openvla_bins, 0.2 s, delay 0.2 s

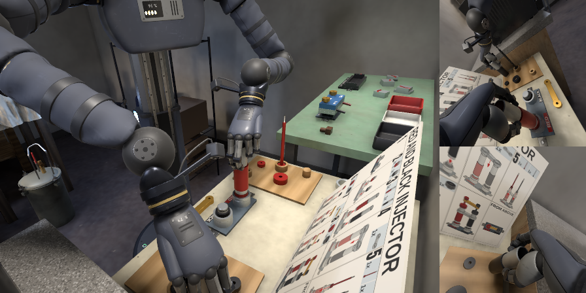R -18 212 389, 6 88 47, 56 36 -74, 34, tips 15 23 125, 24 71 125, 6 72 125, -10 40 66, -22 39 60. L 51 36 636, 6 91 42, 35 -41 84, 27, tips 13 -25 123, 24 -66 125, 6 -68 125, -10 -41 61, -21 -40 55. Base. Camera 475, -6 -88 -47

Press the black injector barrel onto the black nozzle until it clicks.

128 128 128 128 128 128 30 129 141 125 127 122 127 128 123 126 128 128 126 129 129 127 128 126 126 128 128 128 116 129 133 129 128 121 128 128 122 128 128 128 129 127 128 128 128 128 128
